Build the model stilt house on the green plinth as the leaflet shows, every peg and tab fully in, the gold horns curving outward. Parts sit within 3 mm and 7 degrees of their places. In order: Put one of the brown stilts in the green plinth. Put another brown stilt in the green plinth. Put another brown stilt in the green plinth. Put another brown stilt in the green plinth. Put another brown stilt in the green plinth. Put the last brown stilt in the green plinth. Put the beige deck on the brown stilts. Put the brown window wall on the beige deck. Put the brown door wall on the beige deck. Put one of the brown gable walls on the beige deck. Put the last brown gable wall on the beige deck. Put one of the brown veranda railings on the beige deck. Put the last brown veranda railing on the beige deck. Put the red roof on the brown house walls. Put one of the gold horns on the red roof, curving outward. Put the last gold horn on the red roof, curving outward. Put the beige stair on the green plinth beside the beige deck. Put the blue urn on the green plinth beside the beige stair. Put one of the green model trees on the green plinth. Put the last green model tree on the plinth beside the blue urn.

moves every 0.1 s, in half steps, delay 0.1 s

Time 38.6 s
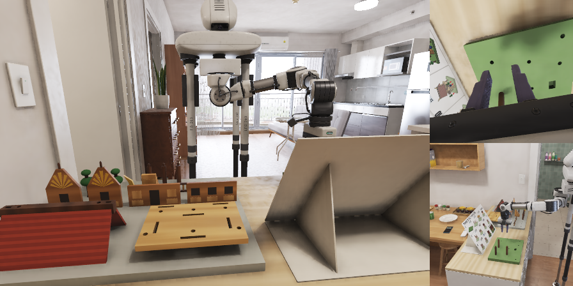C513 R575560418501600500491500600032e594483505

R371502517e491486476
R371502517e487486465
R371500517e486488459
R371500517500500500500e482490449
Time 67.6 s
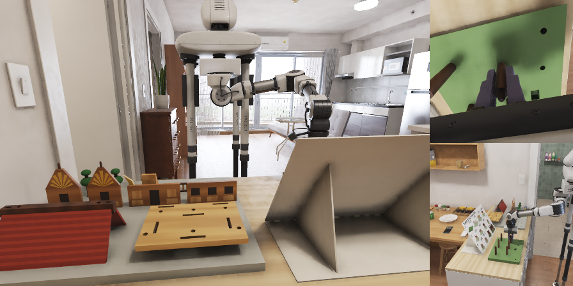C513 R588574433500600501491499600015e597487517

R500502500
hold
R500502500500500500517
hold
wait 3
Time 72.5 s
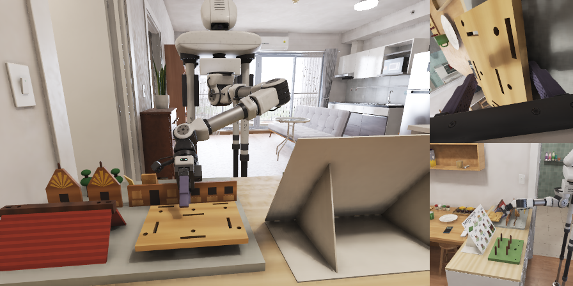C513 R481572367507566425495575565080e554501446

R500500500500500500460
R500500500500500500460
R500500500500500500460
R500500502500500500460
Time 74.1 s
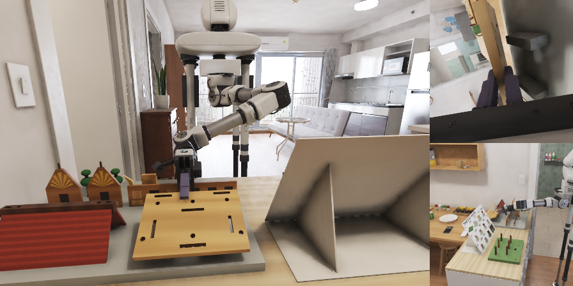C513 R481561366508537407498593537012e555503446

R497450528468500497500e502496500
R497446536468500497500e502492500
R502434538474502499500
R514430541484506499500
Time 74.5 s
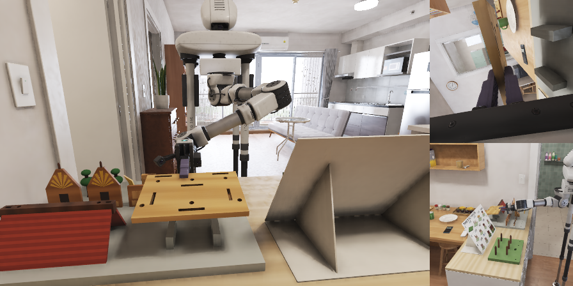C513 R480551372508515402499599515012e555503446

R538442554490512500500e558452544
R559466572490516500500e573450563
R571480581490520500500
R575484581490520500500
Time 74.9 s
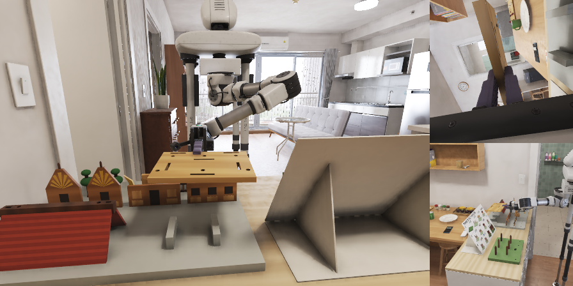C513 R490540385499508400500600508012e567494455

R581486571492520500500e578454609
R586488562492520500500
R580504541494516500500e565492619
R565518521496510500500e550524594
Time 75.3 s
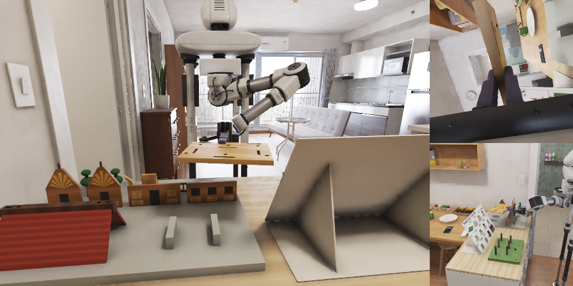C513 R508538400483502402501600502012e587484484

R538516506
R514506501498502498500
R502500500
R502498500498500500500
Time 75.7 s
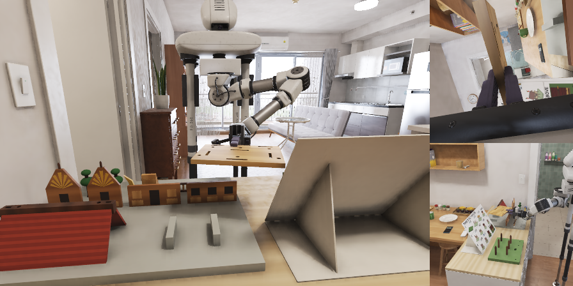C513 R513540401480501402501600501012e591486491

hold
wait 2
B499501501
B498506505
B495513511
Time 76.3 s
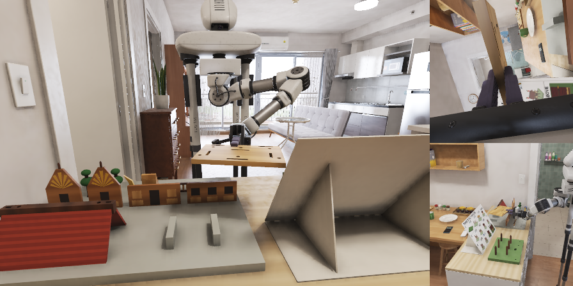C513 R514540401480501402501600501012e592487492

B493521516
B490527521
B488532525
B486536528
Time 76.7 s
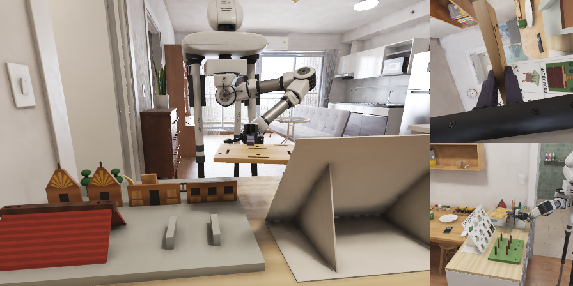C513 R529540405485501401501600501012e602487498

B485538530
B485540532
B485540533
R500500500498500500500 B485539532
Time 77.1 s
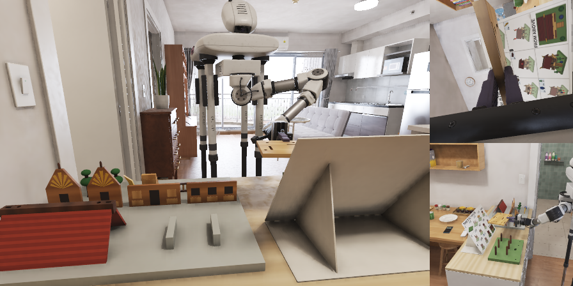C513 R560540416493501400501600501012e625487515

B486537529
R498498502 B488534526
B489529523
B491523519
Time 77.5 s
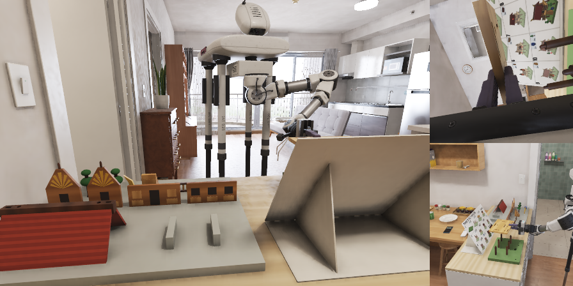C513 R589540429502501400501600501012e645487534

B494516513
B497509507
hold
hold
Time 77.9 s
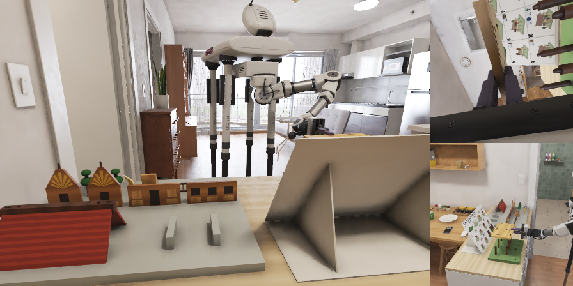C513 R603540437506501400501600501012e655487543

hold
hold
hold
R500514500
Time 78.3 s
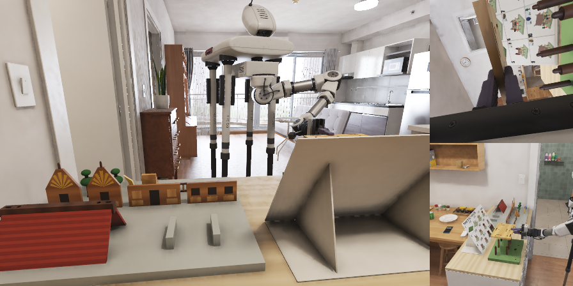C513 R603540436506501400501600501012e654487543

R500532500
R503552499
R503562499e503556484
R500558500e502548486
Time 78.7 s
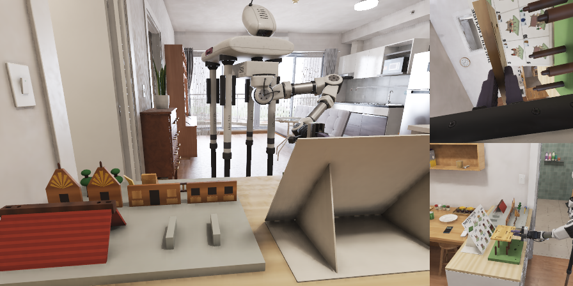C513 R603549436506501400501600501012e656496541

R500544500e501534490
R500524500
R500506500
hold
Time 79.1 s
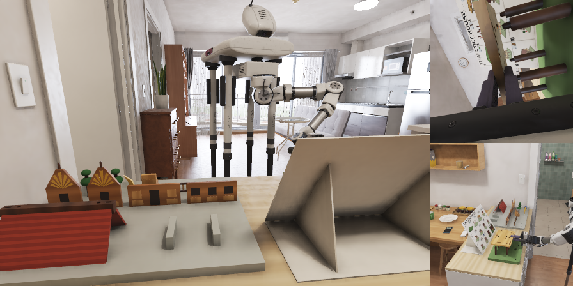C513 R603557436506501400501600501012e656501540

hold
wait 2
R499500497497496501500
R499504497497494501500
R499508497497496501500
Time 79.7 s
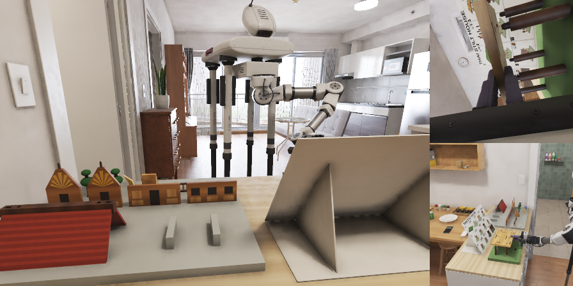C513 R603557436507501400500600501012e656502540

R501508498
R500508500
R500510500
R500510500
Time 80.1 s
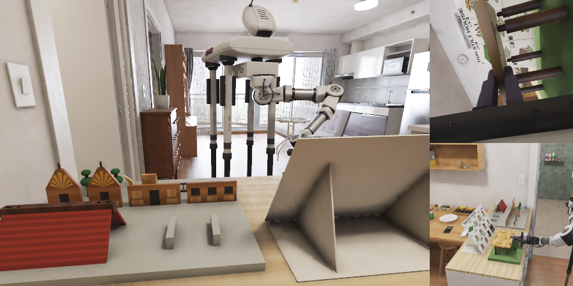C513 R603558436509500400499600500012e655505539

R500510500
R499510502
R499510502
hold
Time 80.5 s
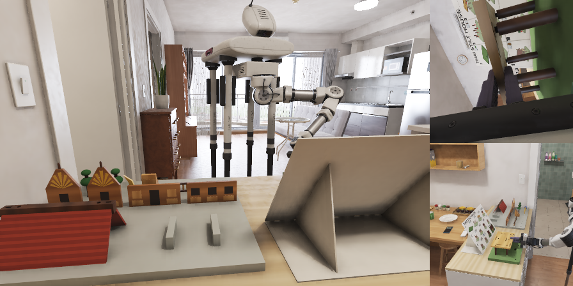C513 R603561436509500400500600500012e655507539

hold
hold
R501502498500500500518
hold
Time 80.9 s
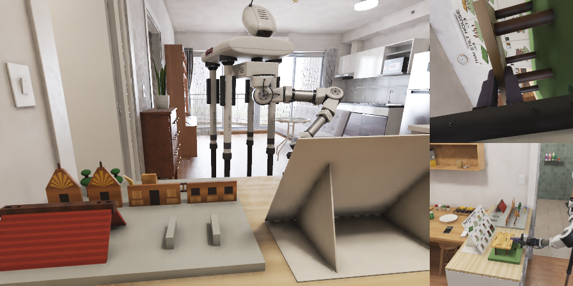C513 R603562436509500400500600500012e655508538

hold
hold
R500500500
hold
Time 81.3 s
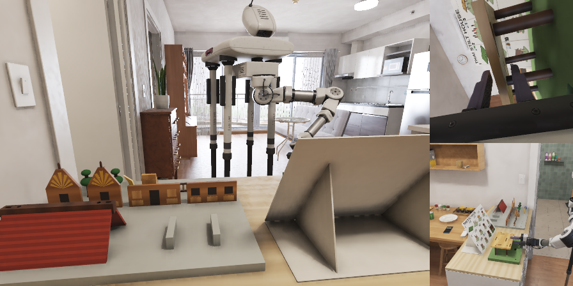C513 R603562436509500400500600500030e655508538

hold
hold
R498500518
R497502537e505508537
R496500545e505518556
